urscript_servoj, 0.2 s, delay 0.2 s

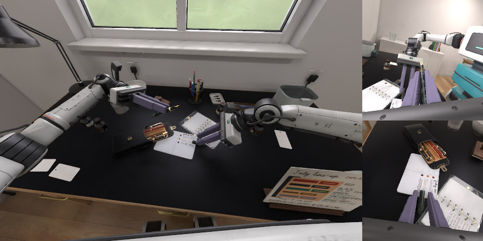R joints 75 62 -91 119 -88 43 -24, 427 -104 49, 18 62 -76, 96 -27 0, 25. L joints 62 29 -57 63 -35 93 -61, 456 32 207, -48 -87 -10, -82 40 42, 12. Torso joints 266. Base. Camera 148 -5 483, 67 -4 -74, -7 -100 0
servoj([1.3101, 1.0788, -1.5908, 2.0703, -1.5315, 0.7475, -0.4206]) # right
rq_move(205) # right
servoj([1.0863, 0.5013, -0.9984, 1.1050, -0.6142, 1.6178, -1.0618]) # left
rq_move(231) # left
set_torso([0.266])
set_base([0.000, 0.000, 0.0000])

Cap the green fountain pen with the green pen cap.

servoj([1.2689, 1.0674, -1.6068, 2.0515, -1.5678, 0.7114, -0.4285]) # right
rq_move(255) # left
